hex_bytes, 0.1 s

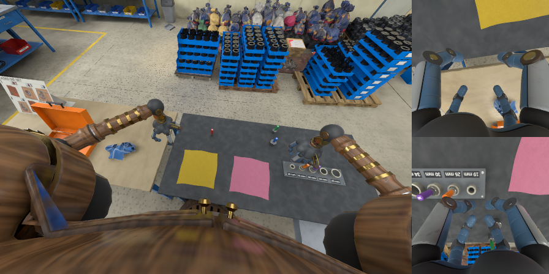R 563 805 328, 0 100 1, -58 -1 81, 36, tips 0 -28 178, 27 0 179, 0 28 179, -28 0 179. L -252 796 475, -1 100 0, 45 0 -89, 110, tips 0 65 179, 65 0 179, 0 -65 179, -65 0 179. Base. Camera 1744, 0 86 51, 100 0 0

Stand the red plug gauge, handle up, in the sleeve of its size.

88A9107FC800800800D188008008008008008008008008008008008008008008008008008006FA800800800800800800800800800800800800800800800
